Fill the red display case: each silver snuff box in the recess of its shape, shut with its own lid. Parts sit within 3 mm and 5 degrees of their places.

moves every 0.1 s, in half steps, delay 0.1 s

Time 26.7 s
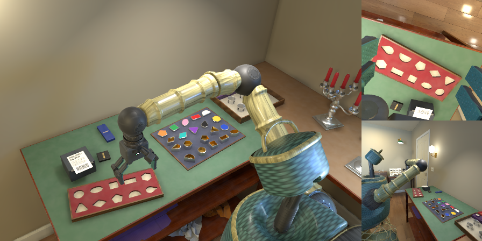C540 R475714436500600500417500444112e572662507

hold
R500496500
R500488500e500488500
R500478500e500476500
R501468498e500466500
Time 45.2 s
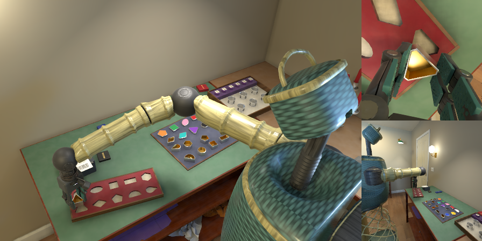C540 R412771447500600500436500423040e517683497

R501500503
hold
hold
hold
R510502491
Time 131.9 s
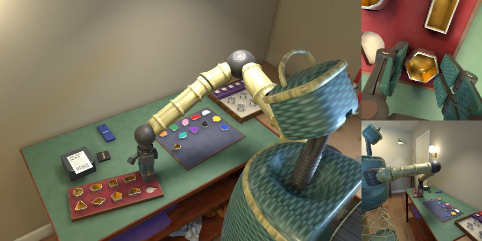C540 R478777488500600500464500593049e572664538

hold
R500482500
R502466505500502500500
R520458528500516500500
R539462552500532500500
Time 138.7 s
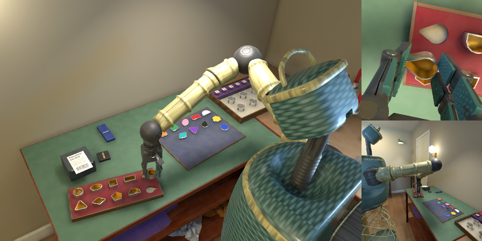C540 R484767479500600500405500469041e575660538

R494514487
R498508495497500501500
hold
R500500500500500500500
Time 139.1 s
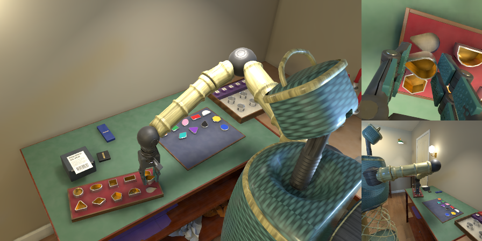C540 R483769477500600499406500466041e574662538

hold
R501500498
R503502491
R506506483
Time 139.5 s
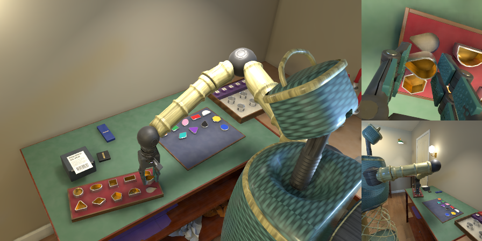C540 R483769476500600500406500466041e573662538

R508508477
R508510477
R506516483
R503522491
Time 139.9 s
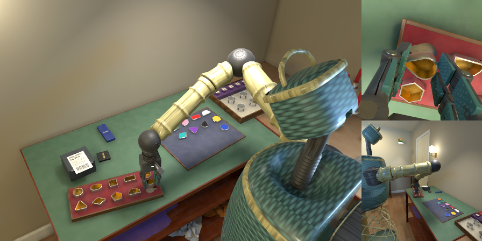C540 R484771472500600500406500466041e571663537

R499520496
R499512497
R499508497
R500508500
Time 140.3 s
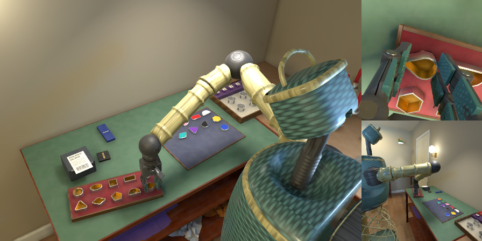C540 R485775471500600500406500466041e570665537

R500510500
R500510500
hold
hold
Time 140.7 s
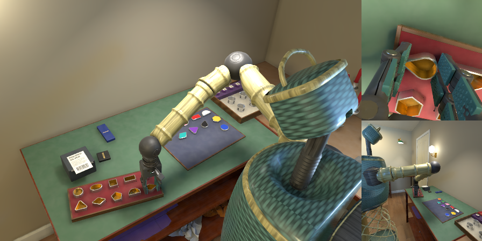C540 R485777471500600500406500466041e569666537

R501502498500500500510
R500500500500500500508
R500500500
hold
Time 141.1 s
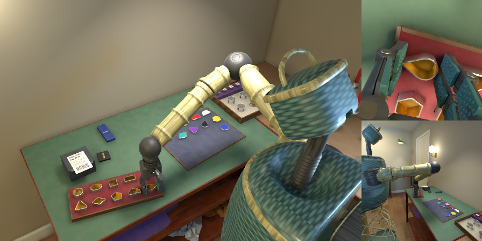C540 R485777471500600500406500466049e569666537

hold
hold
R500482500
R502464505500502500500e516484504
R517458534500514500500e544480514
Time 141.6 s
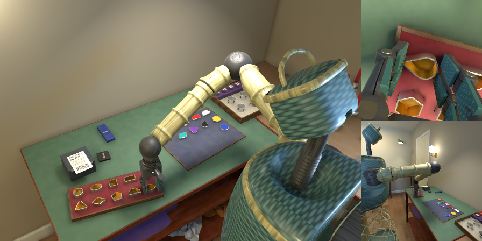C540 R485775471500600500406500466049e571664537

R532464565500530500506e570480523
R542474585500548500500e582482525
R544486590501560498500e583488524
R542492585501564498500e576494519
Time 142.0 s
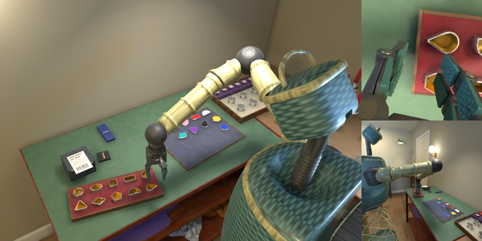C540 R492768486500600500400500493049e588660543

R538496578501566498500e572498518
R536498572500566500500
R534500570500566500500
R534500565501566498500
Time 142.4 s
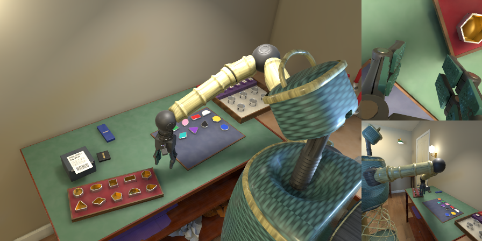C540 R501767503500600499409500543055e603660546

R533500563503564499500
R530498564503564499500
R530498564500566500500e549506505
R531500562500566500500e549508505
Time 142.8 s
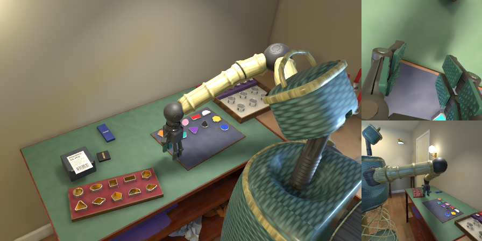C540 R508767518500600500442500581055e615660547

R531500562500564500500e548504502
R530498564501564498500e544502501
R531498562501566498500
R532500565502566501500
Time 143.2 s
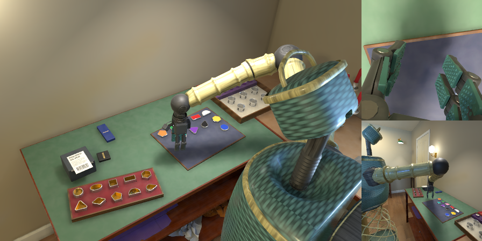C540 R515767532500600499488501599055e625661548

R533502567502564501500
R534502570501564498500
R537502575501566498500
R539504580500564500500
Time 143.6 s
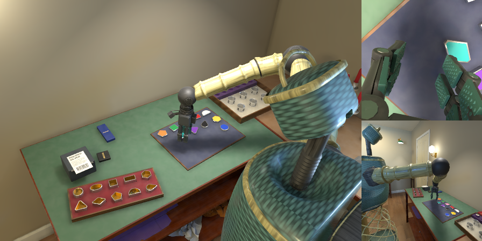C540 R523768547500600500538500593055e633661547

R539504580500558500500
R537508575503548499500e532514499
R531514567503536499500
R524518551500522500500
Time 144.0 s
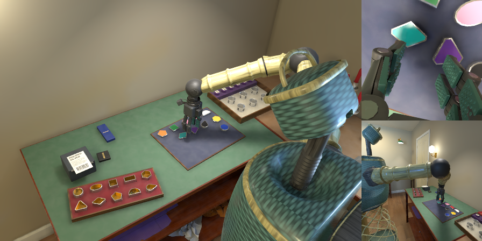C540 R531769565500600500572500569055e640664547

R519520537500510500500
R511520521
R505516508
R501508503
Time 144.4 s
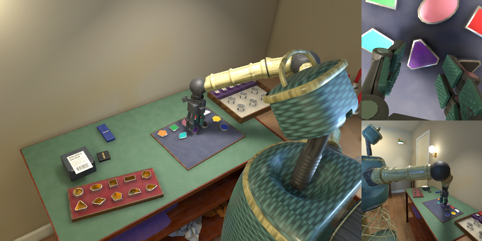C540 R535774572500600499577501564055e641666547

hold
hold
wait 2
R499498497
R497498497
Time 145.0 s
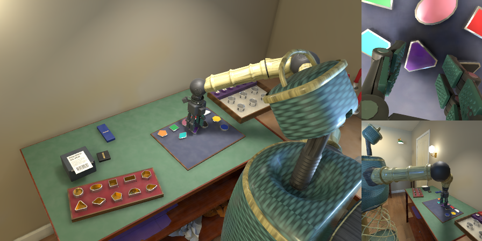C540 R535775572500600500577500564055e641666547

hold
hold
hold
R502508501
R504520501
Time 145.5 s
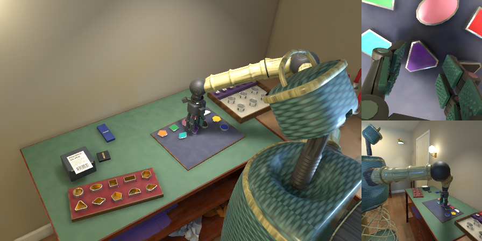C540 R535775572500600500577500564055e641666547

R503526499
R501526498
R499520497
R498512499
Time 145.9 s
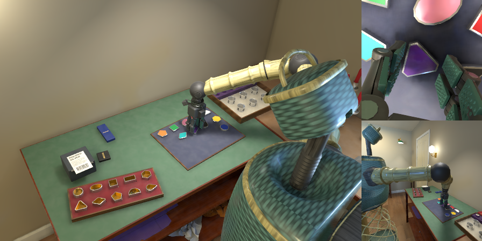C540 R535780572500600499577500564055e639669548

R498504499
hold
R499498497500500500485
hold
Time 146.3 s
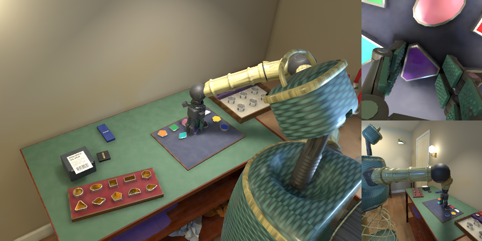C540 R535781572500600500577500564055e639669548

hold
R500500500
hold
R500500500502500501492
hold
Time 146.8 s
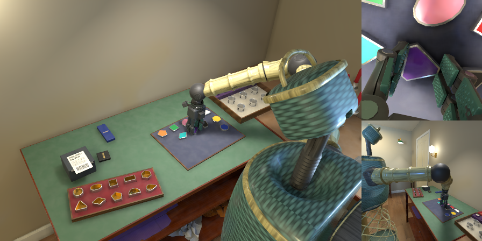C540 R535781572500600500577500564048e639669548

hold
hold
hold
R499482497
R496464494500498500500
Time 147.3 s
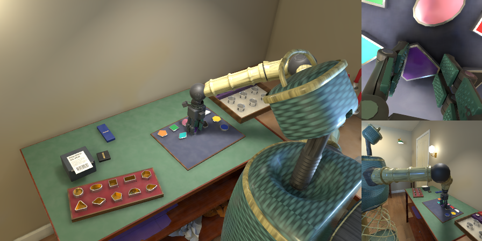C540 R535780572500600500577500564048e640668548

R479448475500494500500
R458444453501490498500
R435454432501484498500
R422470416498480499500
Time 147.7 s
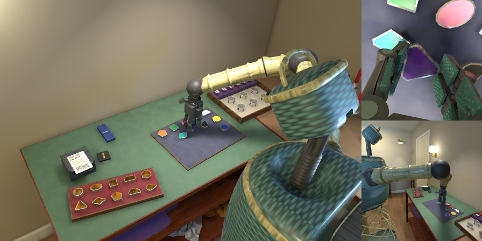C540 R527769563500600501571500570048e635662547

R416482408498478499500e427492503
R416490408500476500500
R416496408500474500500
R414498407499470502500
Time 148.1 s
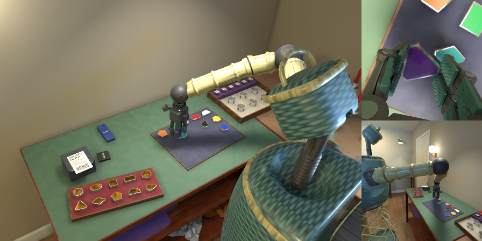C540 R508767543501600500557499582048e617660547

R414500407499470502500
R416500408499468502500
R416498408500468500500
R416500408500468500500e403506480
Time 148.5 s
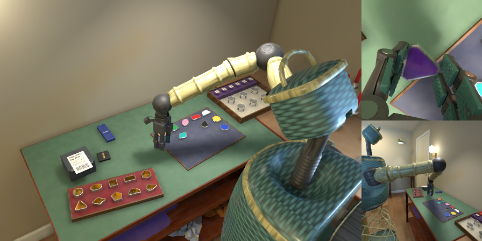C540 R489767522500600501536499593048e595658544

R415500405498466499500e406510477
R416500408497466501500e406510472
R416500408499468502500e405508468
R416500408499468502500e405512463
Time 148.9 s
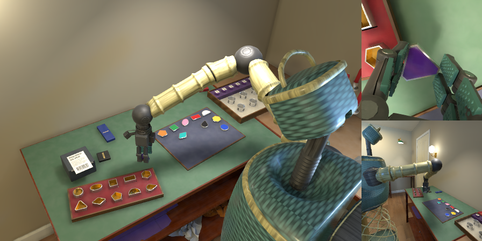C540 R470767502501600500511500599048e574660538

R414500407499468502500e405510457
R416498408499470502500e406514453
R416500408502472501500e410518450
R416500408501472503500e410516444
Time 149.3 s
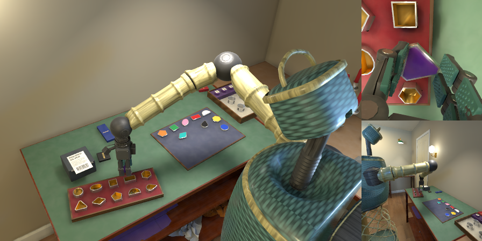C540 R451767482501600500488500599048e552664527

R418500409499474502500
R419500411499478502500
R425502420500482500500
R432504429500484500500
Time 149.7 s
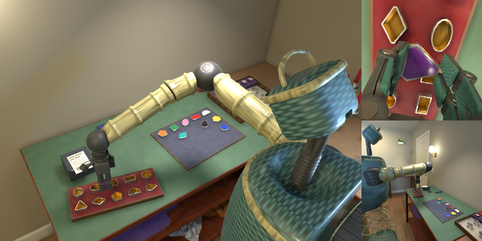C540 R434767462501600500471500596048e533668513

R442504437499488502500
R451506446499494502500
R462508459
R471510468
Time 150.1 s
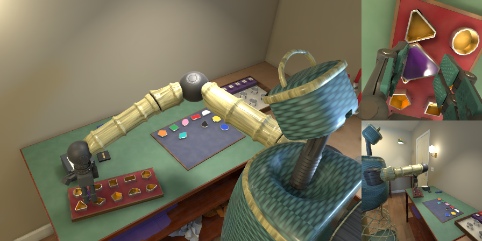C540 R422769450501600500465501594048e523671502

R480512478
R490512488
hold
R500502500
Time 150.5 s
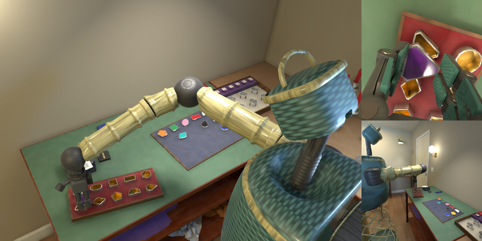C540 R419771447500600500465500594048e520674499

hold
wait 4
R502500501
hold
hold
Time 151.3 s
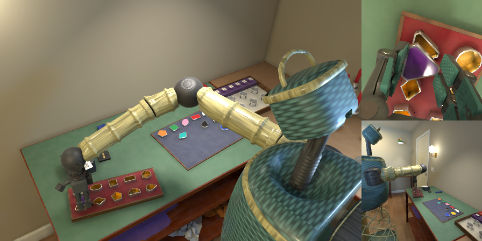C540 R419771447500600500465500594048e520674499

R500498500500498500500
R498500499
R491502497
R484504492
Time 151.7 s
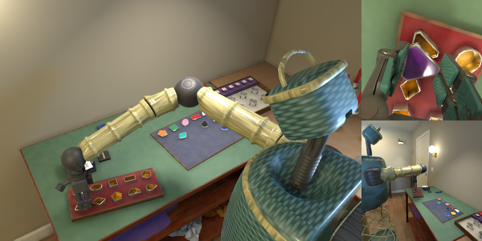C540 R419771447500600500464500593048e519674499

R484506492
R488508493
R493508495501502503500
R496508499
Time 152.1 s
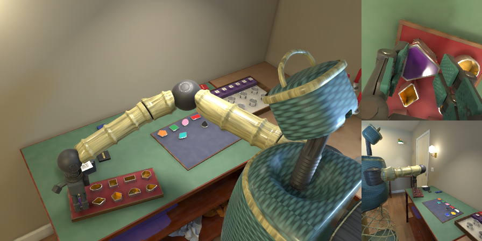C540 R416773446500600500464500593048e517676496

R500510500500500500500
R500514500
R500518500
R500520500
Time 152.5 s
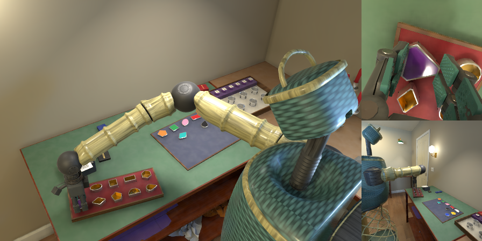C540 R416775446500600500465500594048e517677496

R501514498
hold
hold
R500506500501500498510
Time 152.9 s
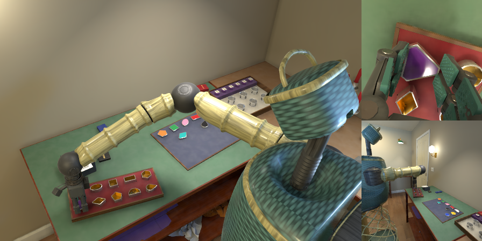C540 R416776446500600500465500594048e517678496

R500502500500500500507
hold
R500494500500500500500
hold
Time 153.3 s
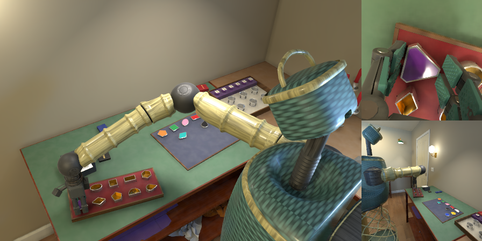C540 R416776446500600500465500594055e517678496

hold
hold
hold
R504482501
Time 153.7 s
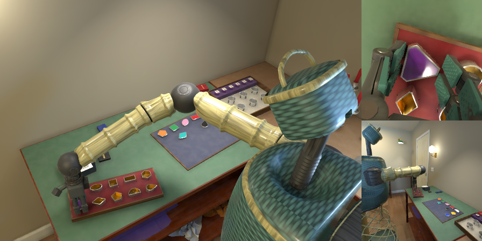C540 R416776446500600500465500594055e517678496

R510466508
R536464530
R566472554500500500497
R586478574
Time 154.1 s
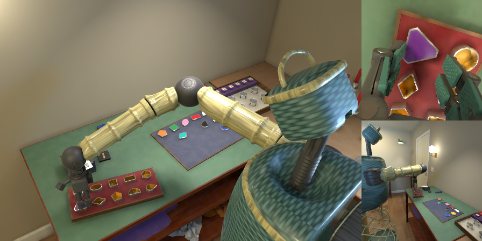C540 R423769452499600500465499594054e524671504

R596488581
R598494582
R600498581499502497500
R602498584
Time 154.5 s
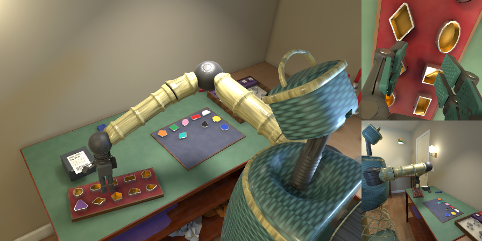C540 R445767470499600500466500594052e544665522

R601500585
R599500585
R600500583501502498500
R600500583e608492550
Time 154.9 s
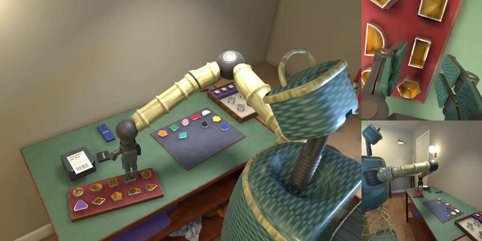C540 R467767488499600500466500594052e566661535

R600500583e615502548
R599500585e614496539
R599500585501502498500e614496533
R598500582
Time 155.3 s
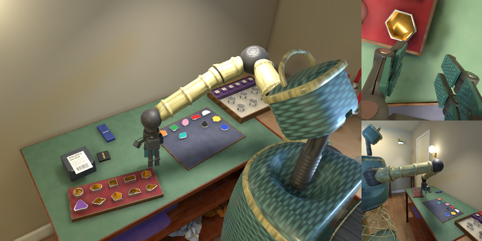C540 R489767507499600500467500594052e592661544

R600502581
R598500582
R597498584500502500500
R598498582e618510504
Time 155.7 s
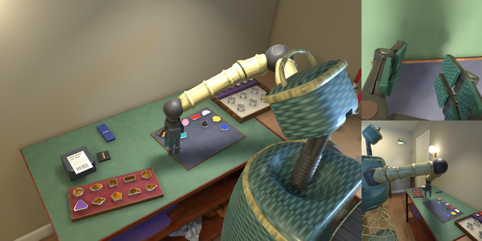C540 R511767525499600500468500595052e619661548

R598500582501502498500e615512499
R596500581e611510493
R596500581e604512489
R598500582501502498500e604514484
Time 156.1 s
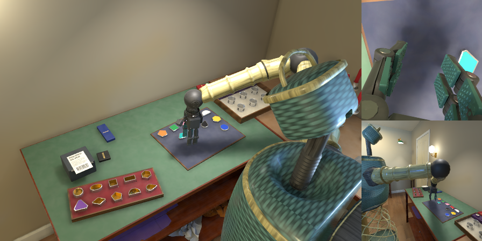C540 R530767541499600500469500595052e638663547

R598498582e603516480
R598500582
R594502581
R586502574
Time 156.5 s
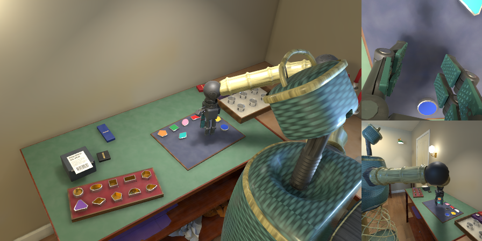C540 R555768561499600499469500595052e666668541

R578506566
R569510557
R557512548
R543516539
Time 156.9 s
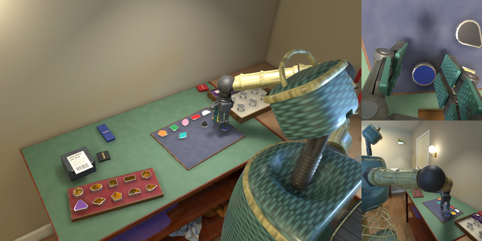C540 R569770573500600499469500595052e675670538

R533518527
R520518516
R508516507
hold
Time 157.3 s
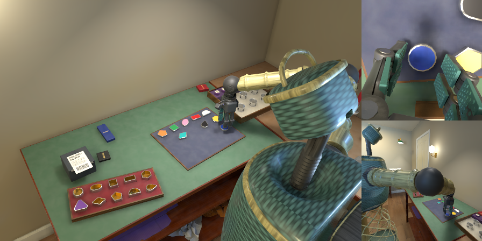C540 R576774579500600500469500595052e679673536

R498502499
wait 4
R499498497
hold
hold
R498508499
